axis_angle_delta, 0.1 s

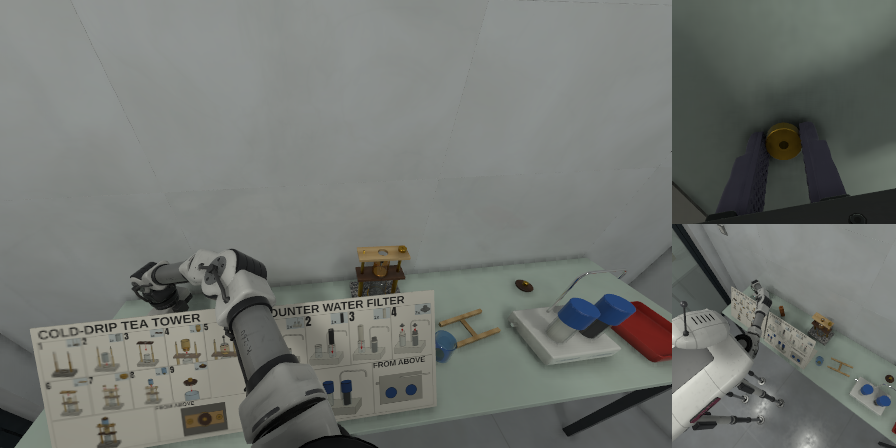R 661 509 16, 0 -1 -100, 99 -16 0, 25. Base. Camera 258 2 700, 82 2 -57, 2 -100 0

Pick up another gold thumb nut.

position: 0.0 0.0 0.6; gripper: 0.0
base: 0.0 0.0 0.0
